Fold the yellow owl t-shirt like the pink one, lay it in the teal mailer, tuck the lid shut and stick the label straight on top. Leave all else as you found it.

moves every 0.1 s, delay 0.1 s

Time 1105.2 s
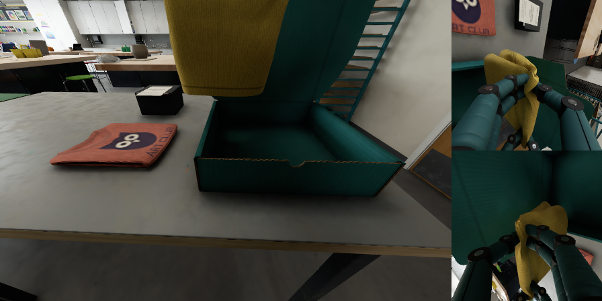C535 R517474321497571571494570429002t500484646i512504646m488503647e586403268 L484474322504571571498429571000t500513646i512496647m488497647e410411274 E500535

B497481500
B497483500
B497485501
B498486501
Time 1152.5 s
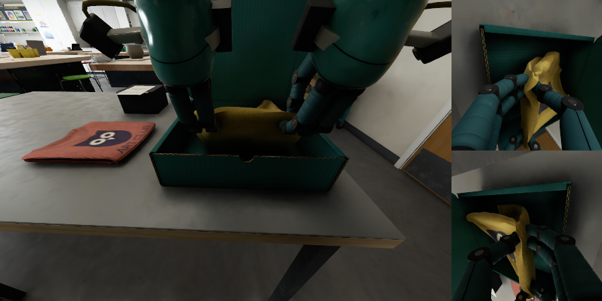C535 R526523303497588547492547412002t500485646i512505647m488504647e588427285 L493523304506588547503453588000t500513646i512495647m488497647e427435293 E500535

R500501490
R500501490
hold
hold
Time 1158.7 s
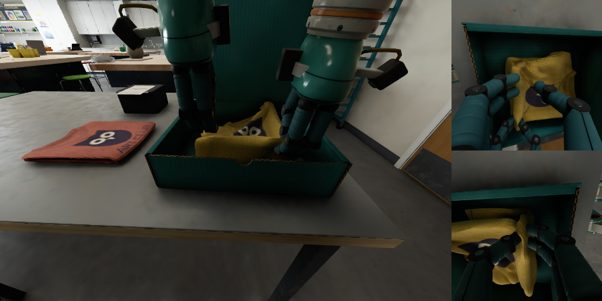C535 R526534302495599515491514401002t500486645i512505647m488504648e588431287 L493524309507597524509476597021t500520645i512482646m488482646e422435292 E500535

L500499501
L500500500500500500500
hold
L501500501t500496500i500504500m500503500
L503497506502502499500i500505500
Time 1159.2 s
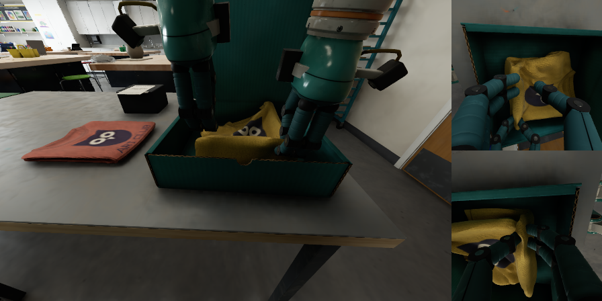C535 R526534302495599515491514401002t500486645i512505647m488504648e588431286 L493524309507597524510475596021t500520645i512482646m488482646e422435292 E500535

L507494513504505498500t500495500m500504500
L511491522507508497500t500495500i500505500m500504500
L515489527510510496500t500496500i500505500
L516490528511511495500t500496500i500505500m500504500
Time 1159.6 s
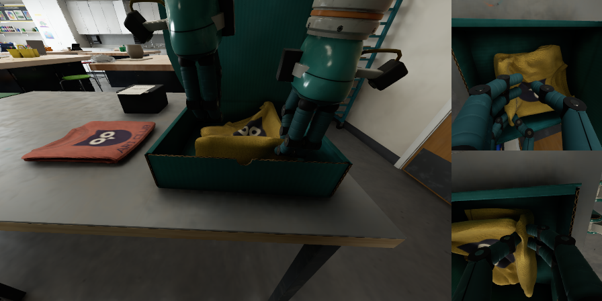C535 R526534302495599515491514401002t500486645i512505647m488504648e588431286 L497521316513594531517467593010t500513645i512487647m488486646e422435292 E500535

L517492526510511495500t500496500i500505500m500504500e503502501
L517496524510511496500t500496500i500505500e505503502
L519498523510512496500t500496500i500505500m500504500e505506503
L519501521509513497500t500496500m500504500
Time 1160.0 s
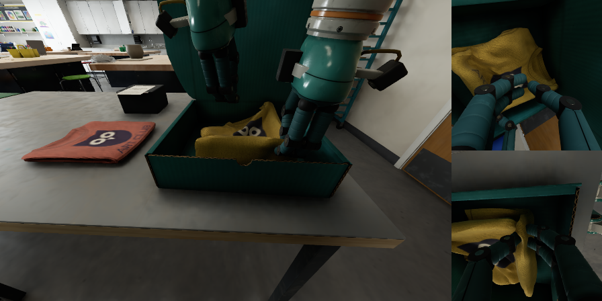C535 R526534302495599515491514401002t500486645i512505647m488504648e588431286 L504518326524588541528454584001t500509645i512492647m488490646e423436292 E500535

L519501518509513497500
L520502517509513497500m500504500
L521503517509513497500t500497499i500504499m500502500
L521504517509512497500t500488494i500510495m500508496
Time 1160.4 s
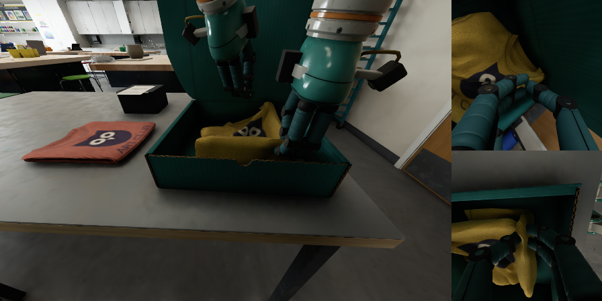C535 R526534302495599515491514401002t500486645i512505647m488504648e588431286 L514518336537580547542441568000t500506645i512495647m488494646e426442295 E500535

L521504518509512497500t500479488i500517491m500515492e509511504
L522505520508512497500t500477486i500518490m500516491e512511504
L521507522507510497500t500485492i500513494m500510495e514513505
L518509519505506498500t500493496i500508497m500505498e515512504
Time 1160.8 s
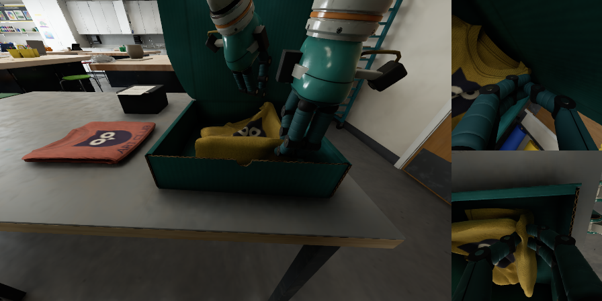C535 R526534302495599515491514401002t500486645i512505647m488504648e588432286 L523520343548574548550432554000t500501643i512498646m488497645e430446296 E500535

L512510514t500500499i500502499m500499500
L507504508t500502500i500500499m500498501
Li500500499m500498501
hold
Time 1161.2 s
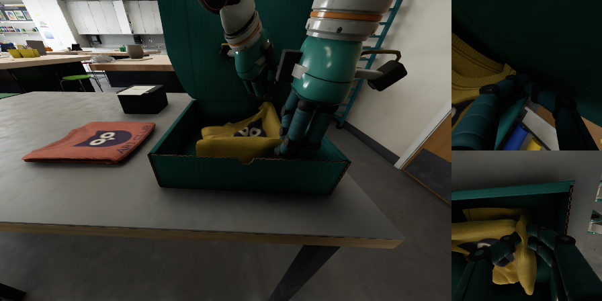C535 R526534302495599515491514401002t500486645i512505647m488504648e588432286 L528524350551571549551429548000t500504644i512497646m488495645e436450297 E500535

Li500501500
Li500501500
hold
hold
hold
Lm500501500
hold
hold
hold
hold
hold
hold
hold
hold
hold
hold
hold
hold
hold
hold
hold
hold
hold
hold
hold
hold
hold
hold
Lt500500499
hold
hold
hold
Lt500499500
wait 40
L500503500
L500505500
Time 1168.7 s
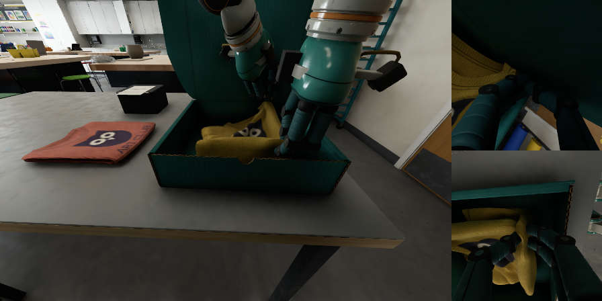C535 R526534302495599515491514401002t500486645i512505647m488504648e588432286 L528523350551571549551429548000t500505644i512497646m488496646e436450297 E500535

L501508500
L501510501t500499500
L501511501
L501511500i500501500
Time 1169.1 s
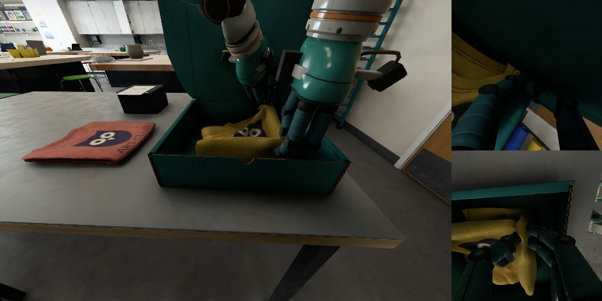C535 R526534302495599515491514401002t500486645i512505647m488504648e588432286 L529527350551571549551429548000t500505644i512497646m488496646e436453298 E500535

L500512500t500497499i500503499m500501499
L500512500t500496498i500503499m500502499
L500514500t500495498i500502500
L500517500t500494497m500502499
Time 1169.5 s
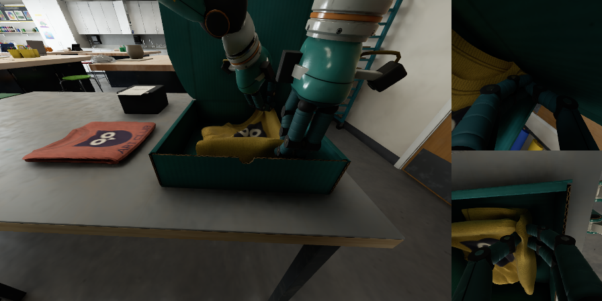C535 R526534302495599515491514401002t500486645i512505647m488504648e588432287 L529530350551570549551429548000t500505644i512501644m488496645e436456298 E500535

L501512501t500493498i500504499m500503499
L500509500t500492497i500506497e503504500
R500500500 L500508500t500495498i500504498m500502499e503503500
L500506500t500495498i500503498
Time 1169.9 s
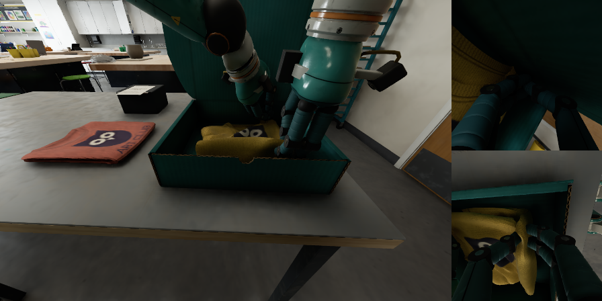C535 R526534302495599515491514401002t500486645i512505647m488504648e588432286 L529536350551571549551429548000t500503644i512498646m488496645e437461298 E500535

L500504500i500504498
Lt500493497i500505498m500504498
Lt500492496i500507497m500505498
Lt500491496i500508497m500506498
Lt500491495m500506497
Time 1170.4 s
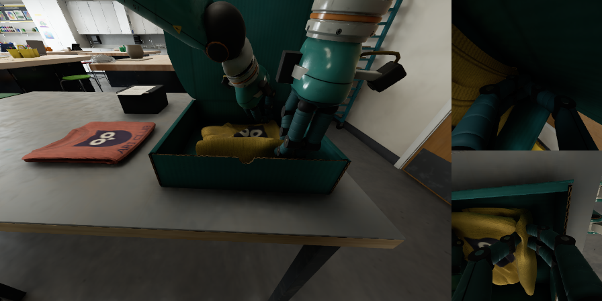C535 R526534302495599515491514401002t500486645i512505647m488504648e588432286 L529538350551571549551429548000t500504645i512497646m488495646e438462298 E500535

Lt500496498i500503498m500503499
Lt500501500i500499500m500499500
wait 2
Lt500499499
Lt500491495i500508497m500507497
R500502500499500500500 L499497499t500485491i500513493m500512494
R500504500497500500500 L498494498t500484491i500514493m500512494
R500506500496499500500 L496490496m500511494
R500507499496499500500 L494486494t500484491i500514493m500512494
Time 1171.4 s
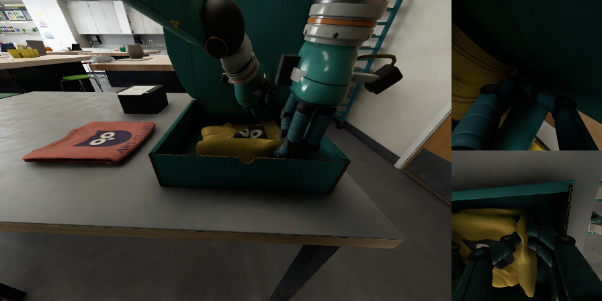C535 R526536302495599511492510401002t500486645i512505647m488504648e588433287 L528535349551571549551429548000t500501643i512499645m488497645e436460298 E500535

R500507499496500500500 L493485493t500486492i500511494m500511495
R500506500496500500500 L493486492t500492496i500506497m500506498
R500505500497500500500 L492486492t500498499i500501499m500501500
R500504500497500500500 L492486492t500502501i500498501m500498501
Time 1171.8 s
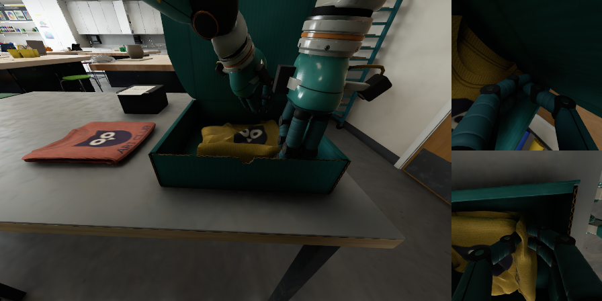C535 R526538302495600506492506400002t500486645i512505647m488504648e588435288 L525530346551570549551429548000t500502643i512498645m488497645e432457298 E500535

R499503500497500500500 L493489493t500502500e492488498
R500502500498500500500 L494493495i500499500m500498500
L497497497m500499500
L499498499t500501500i500499500
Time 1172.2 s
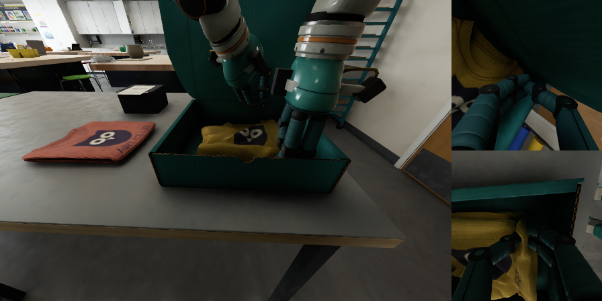C535 R526539302495600502492502400002t500486645i512505647m488504648e588436288 L522525343551571549551429548000t500504644i512497646m488495646e428452297 E500535

hold
Lt500501500
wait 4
Lm500501500
hold
hold
R500500500t500527486i500479489m500478488 L498498498i500498500
R500500501t500516493i500491494m500491493 L495496496
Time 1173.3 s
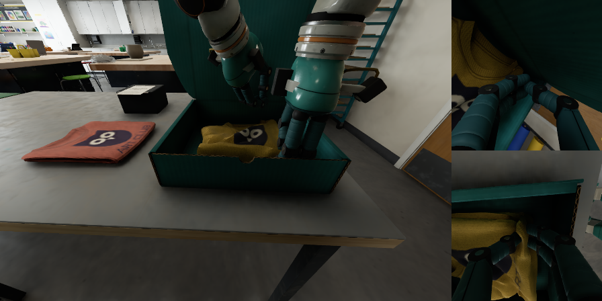C535 R526539302495600502492502400002t500486645i512505647m488504648e588436288 L522525343551571549551429548000t500504643i512497646m488495646e428452297 E500535

R500500502t500502499i500506499m500507498 L492494495
R500500502t500495500i500512499m500513499 L490493494t500501500
R500500502t500494501i500512500m500513500 L489492493498498500500i500499501
R500499502t500493501i500511500m500511500 L489493492496496501500
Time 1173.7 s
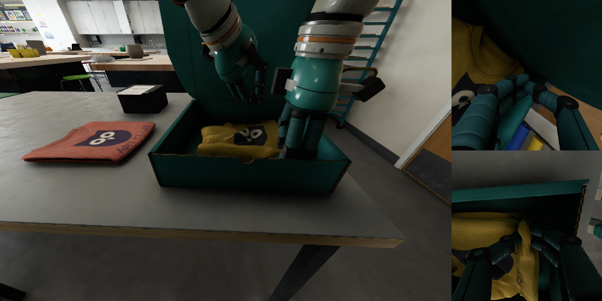C535 R526539302495600502492502400011t500484645i512513646m488513646e588436288 L519522340551571549551429549000t500505643i512496646m488496646e424450296 E500535

Rt500497500i500508500m500504500 L489493492494493502500
R500499501t500499500 L488493493492491503500e500483497
R500499501t500501500m500498500 L488494493491490503500t500499500i500501500e502482497
R500498502t500503499i500499499 L488494493491490503500e502486497
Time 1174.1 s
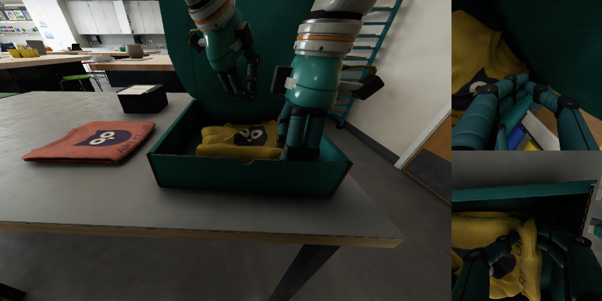C535 R526538303495600502492502400023t500480645i512522646m488519646e588436288 L513519337542578546546437563000t500505643i512495646m488496646e422443294 E500535

Rt500507498i500494499m500495499 L488495493491489503500e501488497
R500498501t500511496i500490498m500493497 L488496493491489502500e501489497
R500498500 L488498493491490503500
R500496500t500505499i500495499m500496499 L488498493490491504500
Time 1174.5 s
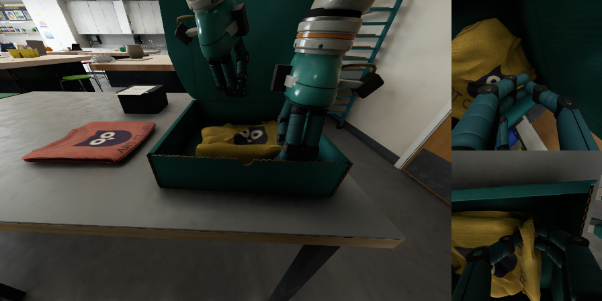C535 R526538304495600502492502400010t500488643i512516645m488514645e588436288 L508518334534584542538447576000t500505644i512495646m488496646e422439293 E500535

R500496499501500500500t500500501i500499501m500499501 L488500492490491504500t500499500i500501500
R500495500t500498501i500500501m500500501 L488500493491492504500
R500493500501500500500 L487500492491492504500i500502499
R500492499501500500500t500499501 L488499492490492504500i500502499
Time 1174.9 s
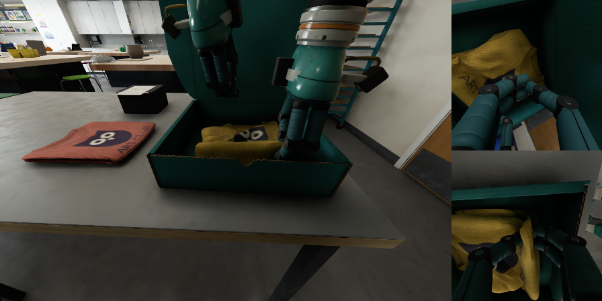C535 R526536303495600503492503400010t500487644i512515646m488514646e589435288 L502518330524591533530461587000t500505644i512496647m488496646e422437292 E500535

R500491499501500500500t500499501i500501500 L488499492489491504500t500499500
R500489500502500500500m500501501 L489500492489491505500
R500487501502500500500 L491500492492492504500
R500486502502500500500 L492501492495493503500t500498500
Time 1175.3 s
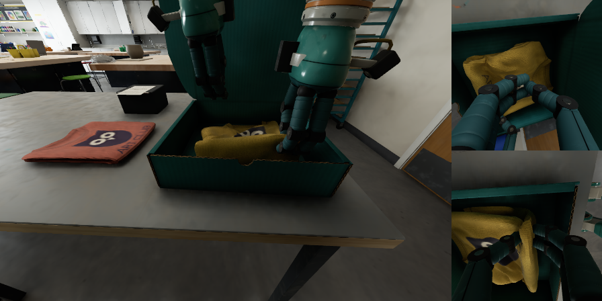C535 R526531303495600506492506400012t500486645i512515646m488515646e590432286 L497518326514597521520476595000t500505644i512496646m488496646e422436292 E500535

R501485504502500500500 L493501492496494503500
R501485505502500500500 L494502493496494503500
R501486505502500500500 L496502495497495502500i500502499
R501486506t500499501e502491495 L497502496498495502500t500499499
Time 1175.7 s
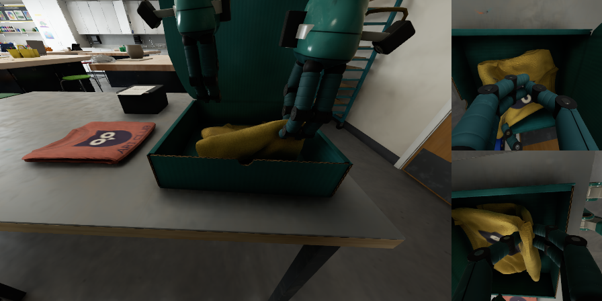C535 R526525305495599509492509401013t500486645i512516646m488515647e591429284 L494518323508598516512483598000t500504645i512496646m488495646e423435292 E500535

R501489505501500500500e501492496 L498502496498496502500
R501492503 L499501497498497501500
R500496501t500501500
Rt500496500i500502501m500503500
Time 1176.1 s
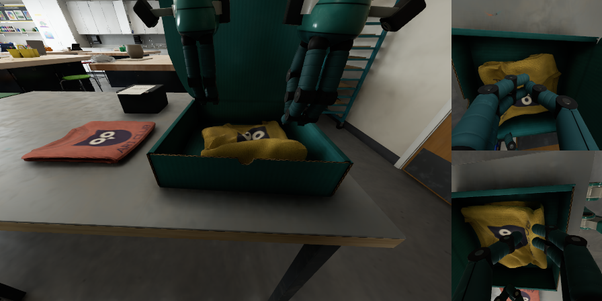C535 R527520307495599510492510401013t500485646i512516646m488515647e592426282 L493518321506599514507486599000t500504644i512496646m488495646e424435292 E500535

hold
L500501500
Lt500498500
Ri500501500
hold
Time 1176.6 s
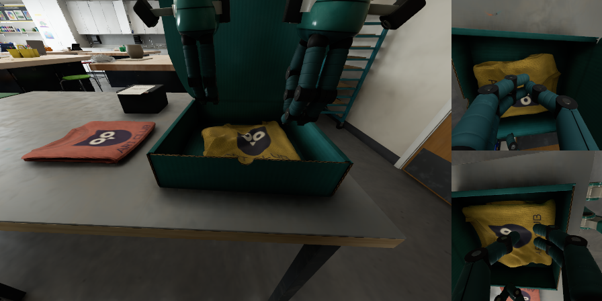C535 R526520307495599510492510401020t500481646i512517647m488518647e592426282 L493519322506599514507486599000t500504645i512496646m488495646e424435292 E500535

R501500501 Lt500504501i500498501m500496501
R501500503 L499500500499500501500t500525504i500477504m500477504
R501500505 L498500499498500501500t500550503i500460504m500459504
R500500506500500501500 L498500499497500501500t500551500i500455501m500456501
R500501507 L497500498497500501500t500536496i500468498m500468498
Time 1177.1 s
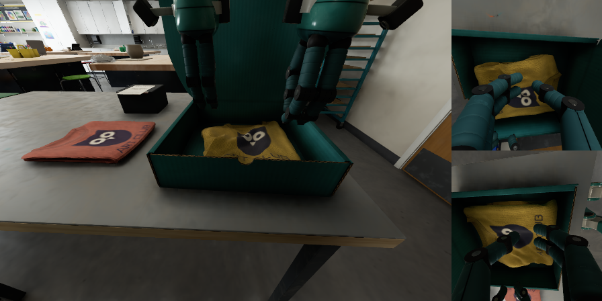C535 R527520308495599510492510401020t500481646i512518647m488518647e593426282 L492519321505599512507488599049t500536649i512470651m488469651e424435292 E500535

R501501508 L497500498497500501500t500517496i500477495m500478496
R501501508501500501500 L496500499497500501500t500506498i500487497m500488497
R500500508 L497500499497500501500
R501501508500500501500 L497500499496500501500
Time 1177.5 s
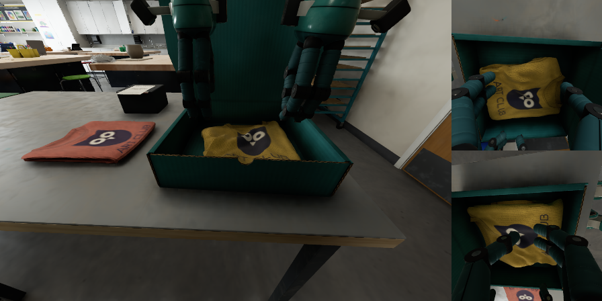C535 R527520311494599511492510401020t500481646i512518647m488518647e593427282 L491519321503600508507492599101t500561645i512443647m488443647e423435292 E500535

R501501507500500501500 L497500498496500501500
R501502508500500501500 L497500499497500501500
R500502508500500501500 L497499499497500501500
R500502507500500501500 L497500499496500501500e502499500
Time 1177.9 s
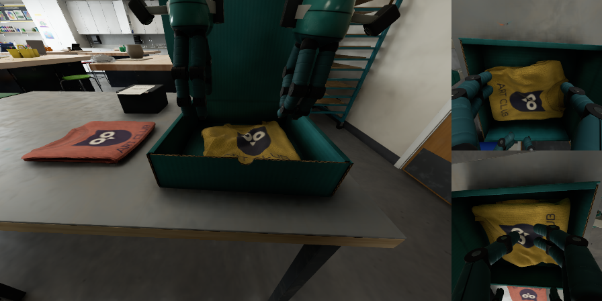C535 R527521315492599511491510401020t500481646i512518647m488518647e593429283 L490519320502600503507497600104t500561645i512440647m488440647e423436293 E500535

R501501508 L497500498496500501500
R501502508500500501500 L497500499496500501500
R500503507500500502500 L497501498496500501500
R500503507 L497500499496500502500
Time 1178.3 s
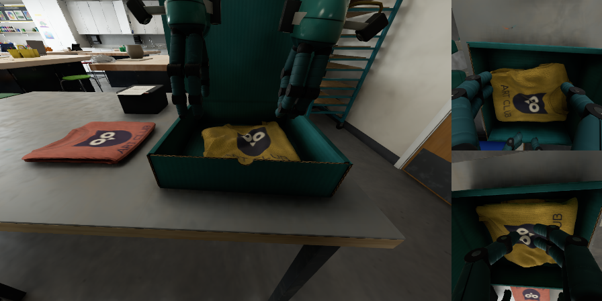C535 R527522319490599511491510401020t500481646i512518647m488518647e594431284 L488519319500600496507504600104t500561645i512440647m488440647e424437293 E500535

R501502507500500501500 L497500499496500502500
R501503507500500501500 L497501499495500501500
R501504507500500502500 L496501499495500501500
R500504507 L496500499495500502500
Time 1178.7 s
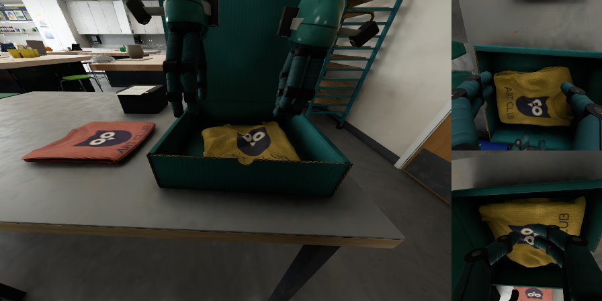C535 R528523321489599511491510401020t500481646i512518647m488518647e594432284 L487519318498599490507510599104t500561645i512440647m488440647e424438293 E500535

R501504507501500501500e499501501 L497500499495500502500
R501505505501500502500e499502501 L497500499494500502500
R500505505 L497501499494500502500
R501505505500500502500 L497501500494500502500
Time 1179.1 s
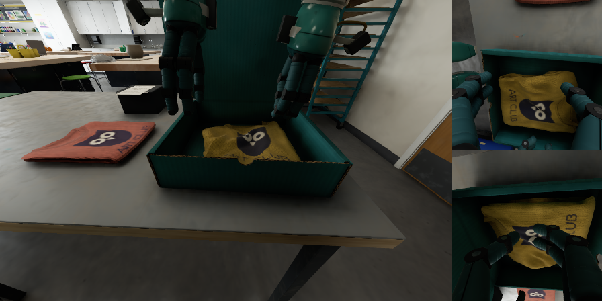C535 R528525324486598511491510401020t500481646i512518647m488518647e594434285 L485519318495598481507520598104t500561645i512440647m488440647e426440294 E500535

R501507504500500502500 L497501500492500502500
R500507502500500502500 L497501500493500502500
R500508501 L498502500
R500508500 L498504500
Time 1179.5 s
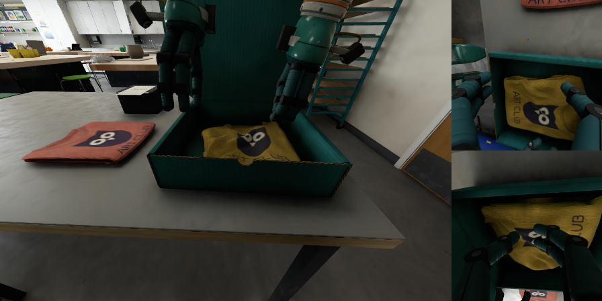C535 R528528326483598511491510401020t500481646i512518647m488518647e595436285 L484520317493596472506529596104t500561645i512440647m488440647e428443295 E500535

R500507500 L498506499
R500508500 L498508499
R500508500 L498508500
R500507500 L499508501
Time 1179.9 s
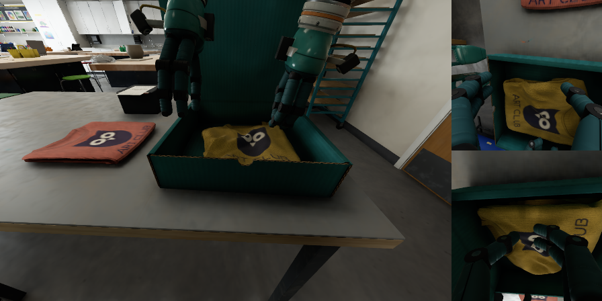C535 R528531326483598511491510401020t500481646i512518647m488518647e595438286 L483522317493596471506529595104t500561645i512440647m488440647e428444295 E500535

R500507500 L500507500
R500507500 L500507500
R500507500 L499508500
R500506500 L499507500
